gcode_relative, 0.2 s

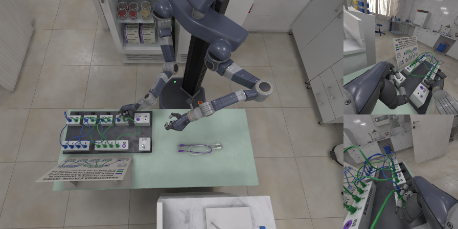R 655 -19 825, 75 19 -64, 24 -97 0, 3, tips 18 33 107, 19 57 109, 7 45 62, -10 43 56, -22 41 51. L 505 234 1000, 20 -74 -65, -97 -26 0, 14, tips 17 -27 106, 17 -67 108, 6 -44 74, -10 -41 66, -22 -40 59. Base. Camera 758 450 1963, -29 -22 -93, -68 73 4

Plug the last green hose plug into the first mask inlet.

T1 G91 G1 X-0.7 Y0.1 Z-0.9 A-0.7 B1.6 C0.0 S0.0
T1 M100 (thumb) -0.4 -1.5 0.5
T1 M100 (index) 0.3 1.4 0.8
T2 G91 G1 X0.0 Y0.0 Z0.0 A0.0 B0.0 C0.0 S13.6
